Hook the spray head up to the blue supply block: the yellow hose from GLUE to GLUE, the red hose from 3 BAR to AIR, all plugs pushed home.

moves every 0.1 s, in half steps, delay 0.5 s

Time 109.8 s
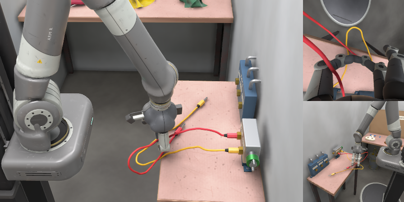C540 R498725470498599513481486597000t500490659i530594676m500506662r470594676e451572453

hold
hold
hold
hold
hold
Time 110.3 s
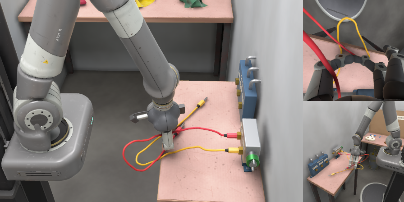C540 R502729475502599517484484597000t500490659i530594676m500506662r470594676e455573455

hold
hold
hold
hold
hold
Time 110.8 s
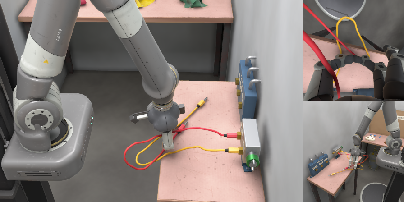C540 R502729475503599517484484597000t500490659i530594676m500506662r470594676e455573455

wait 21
R501500496m500472478
R500498490498498500500t500513490i500505498m500479483r500505498
R499498480498496500500t500496497i500517491m500501494r500517491
R501498472498494500500t500482499i500521487m500522498r500519489
R501496466498494500500t500478501i500524484m500523499r500520487
R500496465496494499500t500478503i500517488m500524502r500517487
R500496465496492499500t500485502r500511491
R499496467496492499500r500506495
